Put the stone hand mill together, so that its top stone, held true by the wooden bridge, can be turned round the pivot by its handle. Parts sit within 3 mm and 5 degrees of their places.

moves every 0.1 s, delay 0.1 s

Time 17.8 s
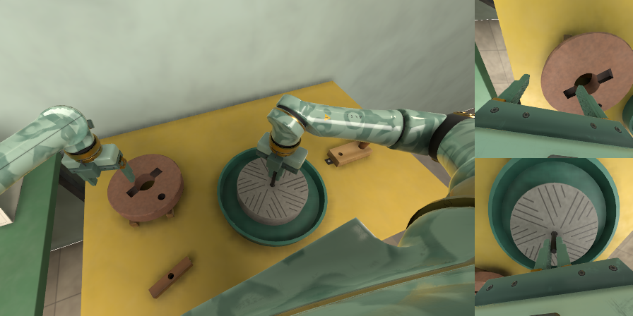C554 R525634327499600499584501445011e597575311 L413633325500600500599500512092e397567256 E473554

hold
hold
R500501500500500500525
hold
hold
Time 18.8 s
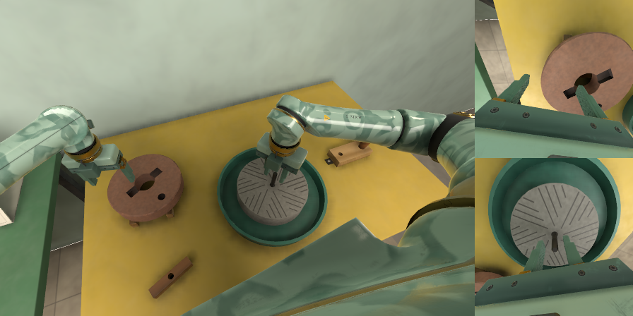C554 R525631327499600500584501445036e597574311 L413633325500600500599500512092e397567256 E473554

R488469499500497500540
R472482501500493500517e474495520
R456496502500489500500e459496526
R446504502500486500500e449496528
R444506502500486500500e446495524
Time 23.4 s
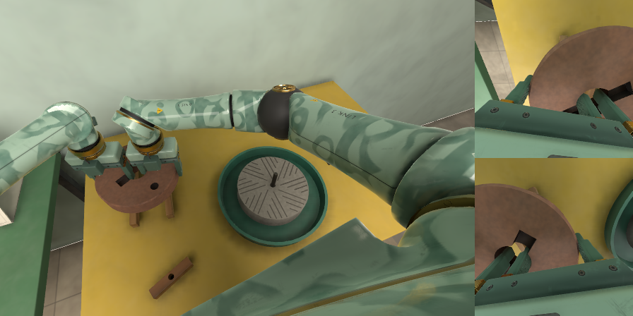C554 R448630329498600501599502513077e522564322 L416628326499600500599501511077e397563257 E473554

R501473499 L503469500
R501483498 L503479500
R501490499
hold
hold
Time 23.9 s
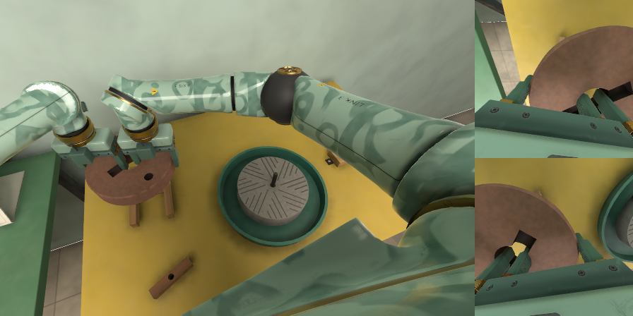C554 R448623329498600501599501513077e522561323 L416621326499600500599501511077e395560257 E473554

hold
B498496500
B495488500
B492479500
B489471500
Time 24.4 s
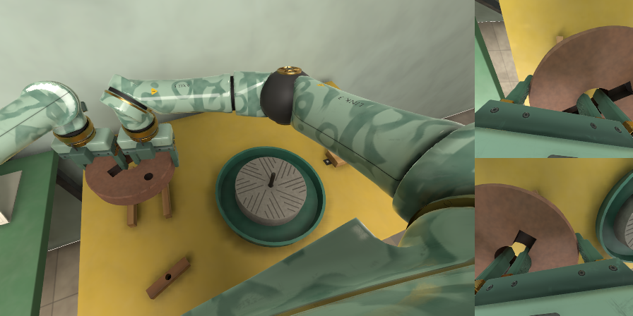C554 R448623329499600501599501513077e522561323 L416621326499600500599501511077e395561257 E473554

R503491499 B486464501
R502492498 B483459501
B481454501
B480451501
B480450501
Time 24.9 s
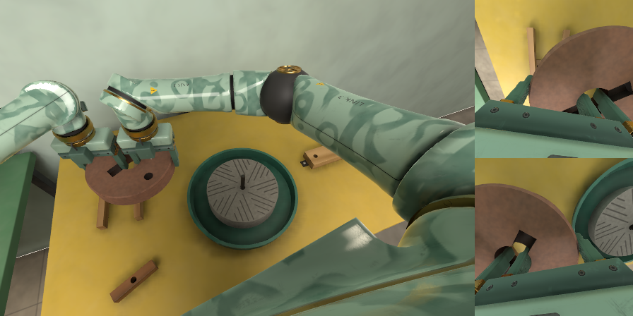C554 R448622329499600501599501513077e519560323 L416620326500600500599500511077e393560257 E473554

B480451501
B481453501
B483457501
B485462500
B488469500
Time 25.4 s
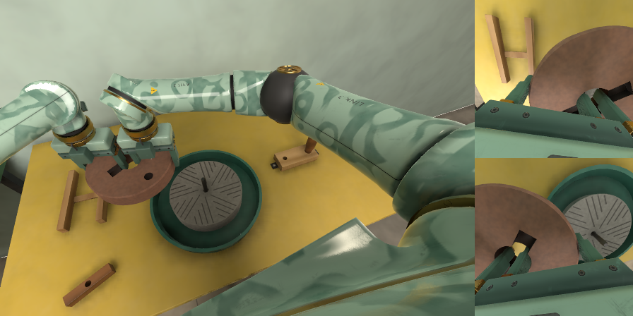C554 R448622329499600501599501513077e519560323 L416620326499600500599501511077e393561257 E473554

L501492499 B491477500
B494485500
hold
hold
hold
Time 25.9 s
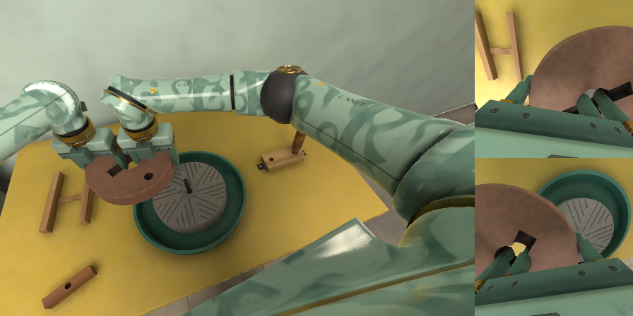C554 R448622329499600501599501513077e521560323 L416620326499600500599501511077e395560257 E473554

hold
hold
hold
hold
R501495498500500500500 L501493498500500500500
